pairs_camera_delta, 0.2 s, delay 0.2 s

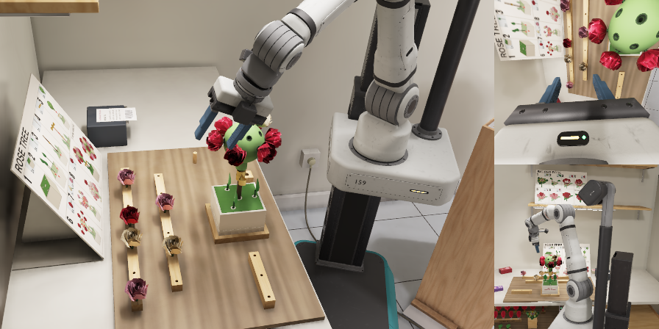R -60 -53 1022, -51 67 54, 83 23 50, 62. Base. Camera 870, 8 -82 -57

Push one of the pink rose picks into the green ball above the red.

position x=-41 y=+63 z=-21 rotation rx=+11.2 ry=-13.2 rz=-4.8
